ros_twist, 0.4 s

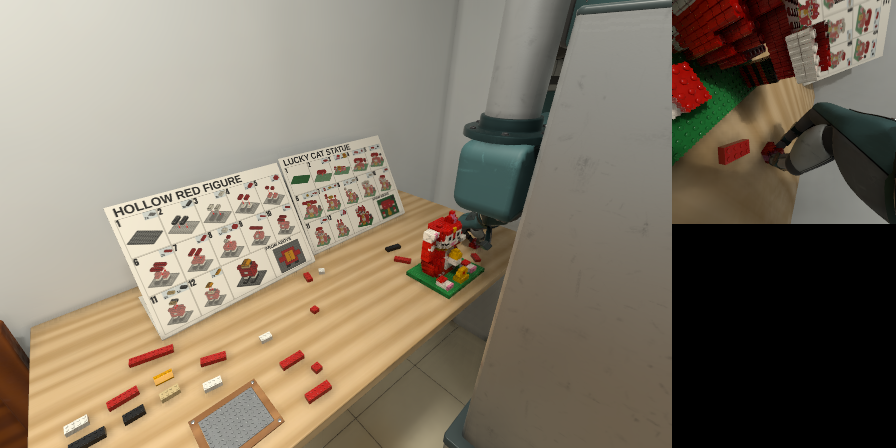R 428 376 26, 53 -7 -84, 13 99 0, 1, tips 15 35 125, 16 58 126, 6 44 69. Base. Camera -429 40 533, 59 66 -47, 74 -68 -3

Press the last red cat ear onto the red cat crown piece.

twist: {linear: {x: 0.003, y: 0.001, z: 0.000}, angular: {x: 0.08, y: 0.42, z: -0.40}}
gripper: {position: 0.001}
thumb: {thumb_x: 0.000, thumb_y: 0.000, thumb_z: 0.000}
index: {index_x: 0.000, index_y: 0.000, index_z: 0.000}
middle: {middle_x: 0.000, middle_y: 0.000, middle_z: 0.000}
cmd_vel: {linear: {x: 0.000, y: 0.000}, angular: {z: 0.000}}
